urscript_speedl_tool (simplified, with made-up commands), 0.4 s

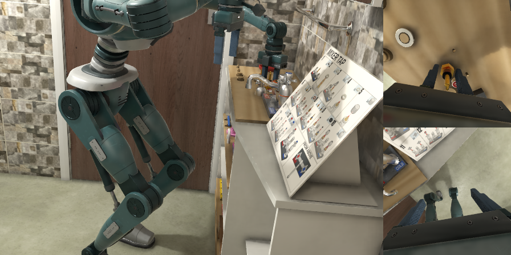R 111 235 1096, 0 100 0, -42 0 -91, 110. L 338 427 1530, 1 100 0, 68 -1 -73, 40. Base. Camera 1204, 3 38 92, 100 -7 0

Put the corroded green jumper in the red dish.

right: speedl(in_tool([0.000, 0.000, 0.000, 0.00, 0.00, 0.00]), a=5)
right: rq_move(0)
left: speedl(in_tool([0.001, 0.000, -0.057, 0.00, 0.00, 0.00]), a=5)
left: rq_move(160)
set_base([0.000, 0.000, 0.000])
